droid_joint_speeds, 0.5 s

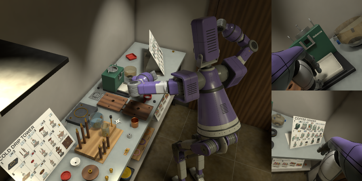R joints 135 72 -63 124 92 -95 43, 422 -251 401, 0 0 -100, 99 16 0, 96, tips 15 -12 123, 21 106 124, 4 106 125, -12 107 122. L joints 97 53 -91 111 18 -92 105, 554 289 78, 20 21 -96, -74 -61 -29, 16, tips 15 -31 124, 24 -62 126, 6 -62 125, -10 -40 66. Torso joints 388. Base. Camera -839 984 1313, 69 -35 -64, -45 -89 1

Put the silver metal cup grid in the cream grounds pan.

[-0.04, -0.04, -0.04, -0.01, -0.10, 0.01, 0.08, 0.00, 0.000, 0.000, 0.000, 0.000, 0.000, 0.000, 0.000, 0.000, 0.000, 0.000, 0.000, 0.000, 0.05, 0.08, 0.03, 0.14, 0.05, -0.01, -0.07, 0.84, 0.000, 0.000, 0.000, 0.000, 0.000, 0.000, 0.000, 0.000, 0.000, 0.000, 0.000, 0.000, 0.000, 0.000, 0.000, 0.000]
